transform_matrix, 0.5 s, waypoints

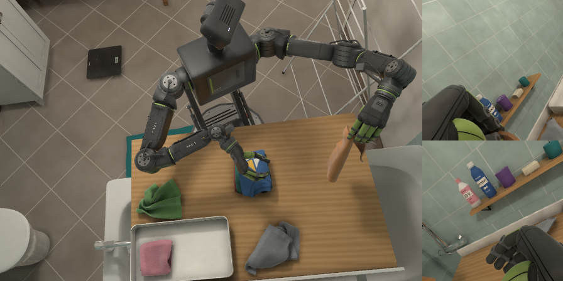R 505 -34 1073, 52 81 -29, 84 -54 1, 32, tips 15 24 124, 21 70 125, 4 70 125, -13 71 122, -28 72 109. L 586 213 1273, 28 -49 -83, -41 72 -56, 0, tips 16 -41 124, 22 -51 126, 3 -47 126, -13 -47 122, -27 -49 109. Base. Camera 805 -252 2248, -38 6 -92, 41 90 -11
right matrix: 0.150 0.843 0.516 0.505 0.247 -0.538 0.806 -0.034 0.957 0.007 -0.289 1.073; gripper: 0.032; thumb: 0.015 0.024 0.124; index: 0.021 0.070 0.125; middle: 0.004 0.070 0.125; ring: -0.013 0.071 0.122; little: -0.028 0.072 0.109
left matrix: -0.868 -0.412 0.276 0.586 -0.496 0.719 -0.486 0.213 0.002 -0.559 -0.829 1.273; gripper: 0.000; thumb: 0.016 -0.041 0.124; index: 0.022 -0.051 0.126; middle: 0.003 -0.047 0.126; ring: -0.013 -0.047 0.122; little: -0.027 -0.049 0.109
base: 0.000 0.000 0.000

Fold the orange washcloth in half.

right matrix: 0.150 0.843 0.516 0.505 0.248 -0.538 0.806 -0.034 0.957 0.007 -0.290 1.073; thumb: 0.015 0.023 0.125
left matrix: -0.868 -0.413 0.276 0.586 -0.497 0.718 -0.487 0.213 0.003 -0.560 -0.829 1.273; thumb: 0.021 -0.078 0.102; index: 0.018 -0.027 0.114; middle: 0.005 -0.036 0.119
